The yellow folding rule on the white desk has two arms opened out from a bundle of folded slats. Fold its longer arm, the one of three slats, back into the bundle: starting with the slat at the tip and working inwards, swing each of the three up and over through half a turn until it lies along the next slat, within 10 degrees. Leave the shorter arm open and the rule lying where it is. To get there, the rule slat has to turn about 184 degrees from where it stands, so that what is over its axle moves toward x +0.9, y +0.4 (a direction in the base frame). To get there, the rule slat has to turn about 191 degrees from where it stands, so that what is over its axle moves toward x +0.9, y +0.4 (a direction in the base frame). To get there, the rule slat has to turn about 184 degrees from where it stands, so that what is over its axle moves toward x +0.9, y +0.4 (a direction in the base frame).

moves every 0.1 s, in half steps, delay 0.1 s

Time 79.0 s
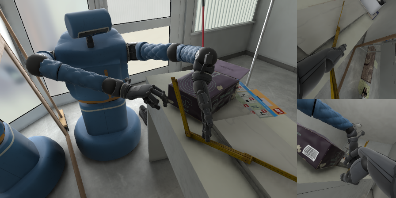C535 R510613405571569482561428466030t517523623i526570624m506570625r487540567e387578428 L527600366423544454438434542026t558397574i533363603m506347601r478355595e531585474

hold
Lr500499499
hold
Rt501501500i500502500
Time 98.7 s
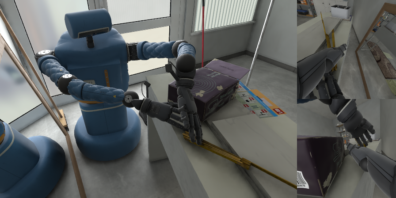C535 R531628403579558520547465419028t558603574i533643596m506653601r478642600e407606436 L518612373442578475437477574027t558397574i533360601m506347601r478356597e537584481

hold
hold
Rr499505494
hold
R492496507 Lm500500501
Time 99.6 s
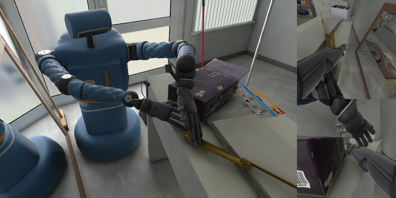C535 R530628404579558520547465419028t558603574i533643596m506653601r478642600e407606436 L518612373442578475437477574027t558397574i533360600m506347602r478356597e537584481

R476498522r500503496 L502512514505516486500m500502502
R471496526 L502508514505516486500m500499498r500502503
R467496528 L502504514503510492500m500499498r500503504
R464496528 L501502508m500498497
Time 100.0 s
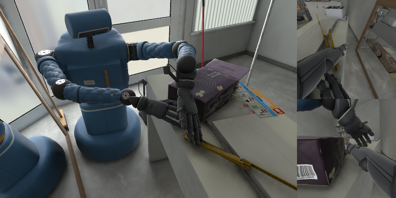C535 R526628407579558520547465419028t558603574i533643596m506653601r479640602e400610431 L519615375448584483443481580026t558397574i533360600m506349604r478355597e538584481

R468496526 L501502506m500498497
R474496521e478506489 L501502506m500498498r500499498
R484496515e486494492 L501504506m500499499
R490496510e494490495
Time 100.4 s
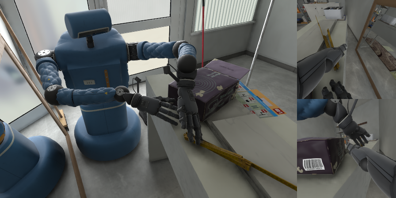C535 R520627412579558520546465419028t558603574i533643596m506653601r479641601e393614427 L520615376449584484445482581026t558397574i533360600m506348602r478357599e538584482

R494496505e498494499 Lm500499499r500499497
Re500498500 L498502503r500499497
Lr500499497
Lr500499496
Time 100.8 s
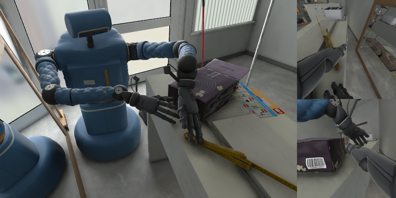C535 R518627414579558520547465419028t558603574i533643596m506653601r479641601e391613426 L520615377449584484444482581027t558397574i533360600m506347601r478356598e539584483

hold
Lr500501499
R500498500 Lr500500498
Li500501500m500500501
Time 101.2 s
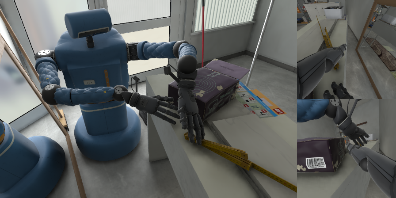C535 R519627413579558520547465419028t558603574i533643596m506653601r479641601e391613426 L520616377449584484444482581027t558397574i533360600m506346600r478355594e539585483

R499496502 Li500497496r500501500
Lm500501501r500501501
Lm500500499r500501502
Lm500500499r500501503
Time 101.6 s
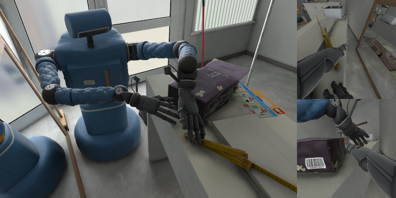C535 R519627413579558520547465419028t558603574i533643596m506653601r479641601e392612427 L520616377448584484444481581027t558397574i533361601m506347601r478355593e539585483

R501494498 L500496503502504497500m500501500
R506490492498500499500 L504496505504510491500i500501500m500500501r500502503
R512488484 L509496502502512487500i500497496r500502503
R521488476 L512498494502510481500r500502503
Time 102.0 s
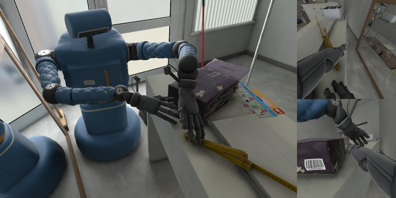C535 R520626412579558520547465419028t558603574i533643596m506653601r479641601e393612427 L521616377451586487447482583027t558397574i533361601m506347601r478356596e538584482

R526488469 L517498488502508477500m500500499
R528492466 L520494483502508477500m500499498r500499500
R524496468500500500500 L522494481503506480500
R518498476 L519494484500504483500i500501500m500499498r500499499
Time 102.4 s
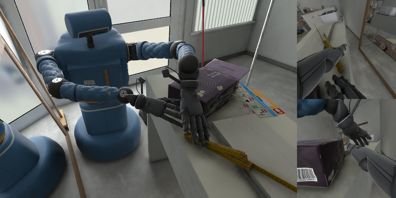C535 R526625405579558520547465419028t558603574i533643596m506653601r479641601e400606431 L526616375464593492450488586026t558397574i533360600m506348603r478357598e534583478

R509498484e530496523 L514494488500504487500m500498497
R502500494498502499500e518512513 L509494494500502493500i500497496e479498482
R497506500e508516509 L502496497m500497497
R497504508e506516505
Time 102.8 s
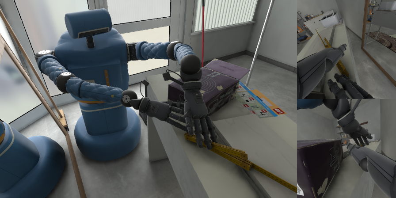C535 R529625401579558520547465419028t558603574i533643596m506653601r479641601e406603436 L530616371473596494452492587025t558397574i533363603m506349605r478356597e530582474

R499504512e505516504 L498496503m500497496
R497502510e503516502 Lm500498497
R496500509r500503496e502512501 Lm500500499
Rr500503495e502508501 Lm500501501
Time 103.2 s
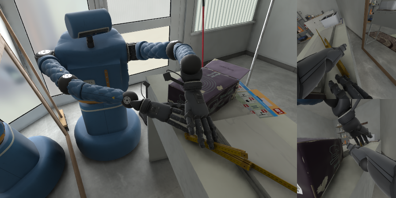C535 R530626401579558520547464419028t558603574i533643596m506653601r478641601e407606436 L530616371473596494452492587027t558397574i533361601m506346601r478356597e529581474

Rr500503495
Rr500503495
Rr500503495
Rr500503494
hold
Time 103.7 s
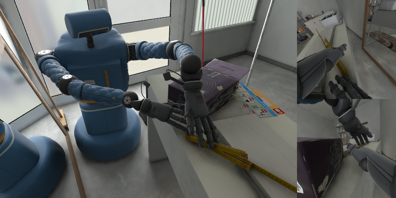C535 R530627401579558520547464419028t558603574i533643596m506653601r478643599e407606436 L530616371473596494452492587027t558397574i533360601m506347602r478356597e529581474

R492496507r500501497
Rr500500501 L496496505
Rr500498504
Rr500499502
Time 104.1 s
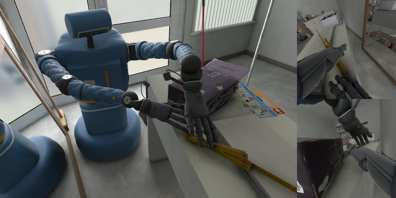C535 R530627401579558520547464419028t558603574i533643596m506653601r478645595e407606436 L530616371473596494452492587027t558397574i533360601m506347602r478356597e530581474

hold
hold
R495498506
R495500506
hold
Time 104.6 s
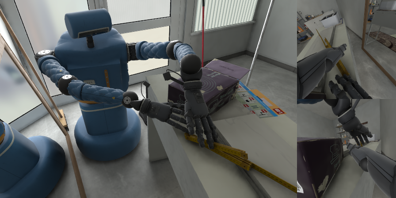C535 R530627401579558520547464419028t558603574i533643596m506653601r478644597e407606436 L530616371473596494452492587027t558397574i533360600m506347602r478356597e530581474

R494500508
R496500509 L498498503
R495500506 L499498504
Rr500499501 L502496507
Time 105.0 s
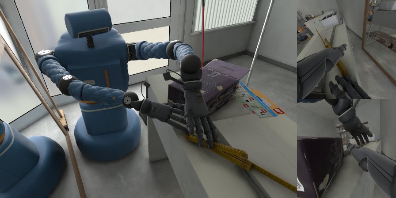C535 R531627402579558520547464419028t558603574i533643596m506653601r478645596e407607436 L530616371473596494452492587027t558397574i533360600m506347602r478356597e530581474

L502496507
L504498508
Rr500499502 L504498508
L504498508500500500500
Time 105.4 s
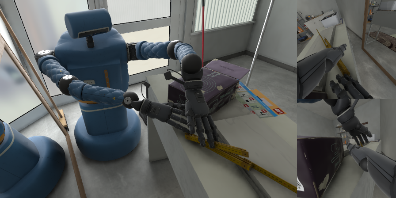C535 R531628402579558520547464419028t558603574i533643596m506653601r478645596e407607437 L531616372473596493452493588027t558397574i533360600m506347601r478356597e531582475

L502498507
Rr500497503
Rr501496504
Rr500497503
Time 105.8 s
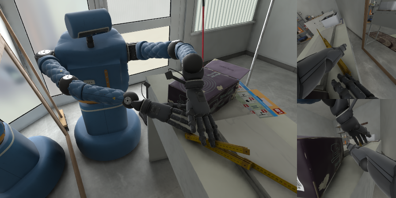C535 R531627402579558519547464419028t558603574i533643596m506653601r478644598e407607437 L532616373473596493453493588027t558397574i533360600m506347601r478356597e532582476

Rr500500499
Rr500500499
L496496502500500500500i500501500
R492498507r500499501 L493494500i500497496
R492498504r500500501 L490490497501502498500
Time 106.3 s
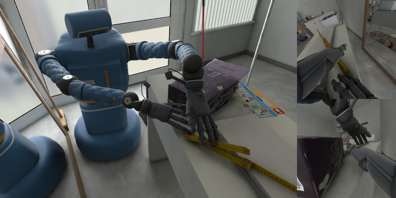C535 R531628402579558520547464419028t558603574i533643596m506653601r478644596e407607437 L532616373473596493453493588026t558397574i533362602m506347601r478356597e532582476

R490496503 L488484499505504494500
Rr500499501 L495476504505508486500
L498470509508512479500
L506472515511512476500i500501500
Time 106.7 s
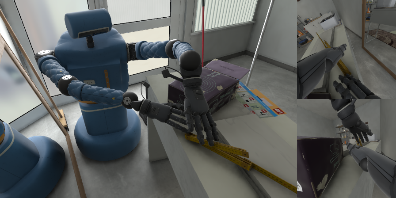C535 R530627401579558519547464419028t558603574i533643596m506653601r478644597e407607436 L531612373480598498456493590027t558397574i533360600m506347602r478356597e529580473

L512478521512514474500i500497496
Rr500498502 L517486528513516472500
L516494529514516471500
Rr500498503 L515500526514516471500
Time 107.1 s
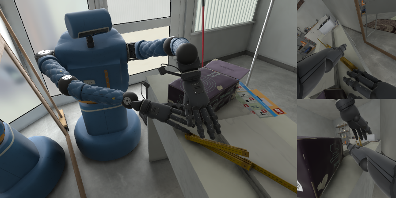C535 R530627401579558520547464419028t558603574i533643596m506653601r478644597e407607436 L535609377501600509465492593027t558397574i533360600m506347602r478356597e526576473

Rr500499502 L513506520513516472500e492496497
Rr500498502 L515510516512514474500i500501500e494498495
Rr500499501 L516510515511514476500e495500494
L516510512510512480500i500497496e494504491
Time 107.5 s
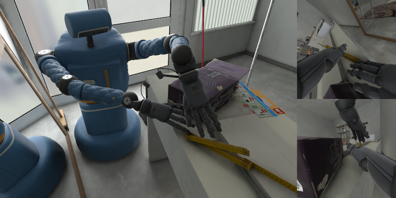C535 R530627401579558520547464419028t558603574i533643596m506653601r478643598e407607436 L540611382523596517474489596026t558397574i533362602m506347602r478356597e526574474

R494498505 L510504507509508484500
L502498504506506489500
hold
L498498503
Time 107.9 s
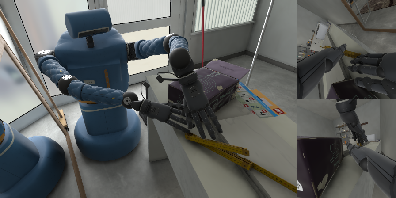C535 R530627401579558519547464419028t558603574i533643596m506653601r478644597e407607436 L543612383534592520479486597027t558397574i533361601m506347602r478356597e526574474

hold
hold
L502500504499500504500
Rr500500501 L507506508496498509500
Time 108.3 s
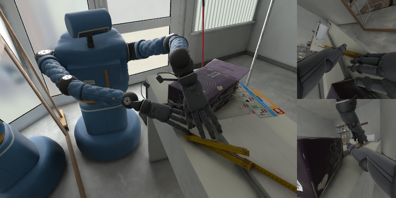C535 R530627401579558519547464419028t558603574i533643596m506653601r478644597e407607436 L543612383533592520479486597027t558397574i533360601m506347602r478356597e526574474

L510512507495500514500
L507514500494504515500
Rr501500500 L508514496494506515500
Rr500499501 L508514496496508515500i500497496
